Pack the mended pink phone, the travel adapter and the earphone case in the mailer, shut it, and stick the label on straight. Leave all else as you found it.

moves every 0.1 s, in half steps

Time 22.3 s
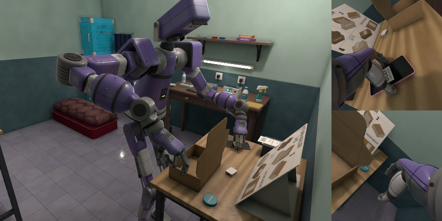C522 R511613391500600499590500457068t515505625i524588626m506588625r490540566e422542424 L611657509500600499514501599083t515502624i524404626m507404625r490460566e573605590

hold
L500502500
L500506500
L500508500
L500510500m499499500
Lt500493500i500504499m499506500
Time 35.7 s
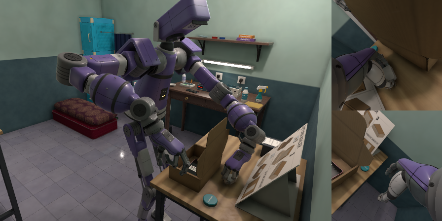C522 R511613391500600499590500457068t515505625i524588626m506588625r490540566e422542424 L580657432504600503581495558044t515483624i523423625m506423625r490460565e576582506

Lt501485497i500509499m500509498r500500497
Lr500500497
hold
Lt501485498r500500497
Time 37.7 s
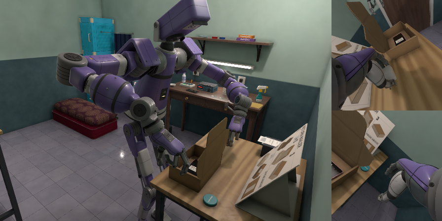C522 R511613391500600500590500457068t515505625i524588626m506588625r490540566e422542424 L590639483498600497541504591043t515483624i524425625m507424625r490458556e601577578

L388482500503470500500
L391484469506472499500
L400486442506474499500
L409486424506474499500
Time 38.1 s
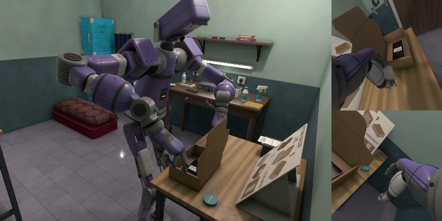C522 R511613391500600499590500457068t515505625i524588626m506588625r490540566e422542424 L568636479499600499522501598043t515483624i524425625m507424625r490458556e599585573

L420490418506476499500
L427490416507478498500
L436492423507480498500
L452494442506484499500
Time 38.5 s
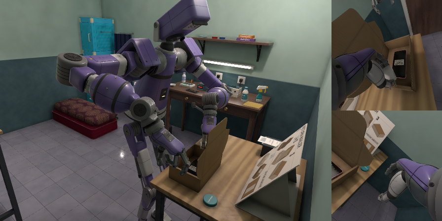C522 R511613391500600499590500457068t515505625i524588626m506588625r490540566e422542424 L553634462500600504506496600043t515483624i524425625m507424625r490458556e592595549

L471498466
L487500487500496500500
L497500497
hold
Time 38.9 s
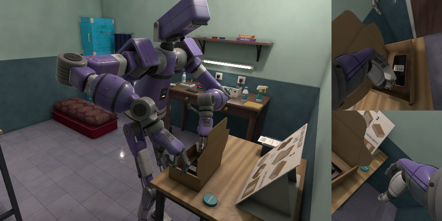C522 R511613391500600499590500457068t515505625i524588626m506588625r490540566e422542424 L549634458500600505502495600043t515483624i524425625m507424625r490458556e589597543

hold
L502518488
L502538478498502499500
L500558482
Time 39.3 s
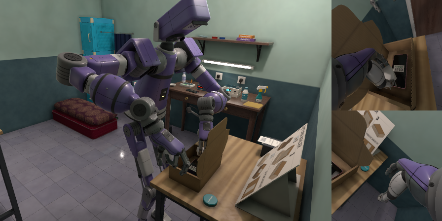C522 R511613391500600499590500457068t515505625i524588626m506588625r490540566e422542424 L549639455500600505502495600043t515483624i524425625m507424625r490458556e588598542

L501566490e485514506
L498566499
L502554501
L499542502
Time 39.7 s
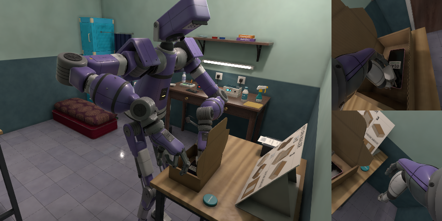C522 R511613391500600499590500457068t515505625i524588626m506588625r490540566e422542424 L549651455500600505503495600043t515483624i524425625m507424625r490458556e585601543

L501528498t501488498i499506499m499505499r500499500
L500516500t500496500i500502500m500502500
Lt500501500i500499500m500499500r500501500
Lt500501500i500499500r500501500
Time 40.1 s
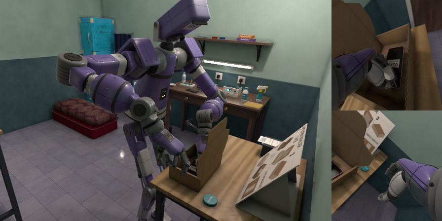C522 R511613391500600499590500457068t515505625i524588626m506588625r490540566e422542424 L549654455500600505503495600046t515485624i524423625m506423625r490458556e584602544

Lt500501500i500498500m500498500
Lt500502500i500498500m500498500
Lt500505500i500495500m500495500r500500502
Lt500504500m500496500r500501505
Lr500502506
Lr500502506
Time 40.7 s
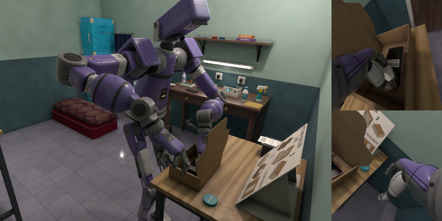C522 R511613391500600499590500457068t515505625i524588626m506588625r490540566e422542424 L549654455500600505503495600056t515489624i524418625m506418625r490459560e584602544

Lr500500505
hold
hold
R517514501500488500500 L500474500r500500501
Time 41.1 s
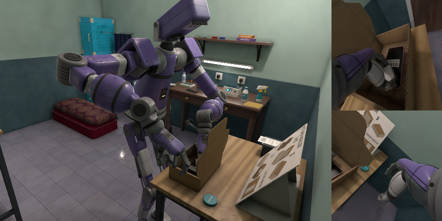C522 R511613391500600499590500457068t515505625i524588626m506588625r490540566e422542424 L549654455500600505503495600056t515489624i524418625m506418625r490459565e584602544

R537526502500474500500 L503448503500498500500
R553538502503462500500 L511420512497498500500
R560542503503458500500 L522412526496498499500
R563546503500458500500 L543434552493496499500e542468559
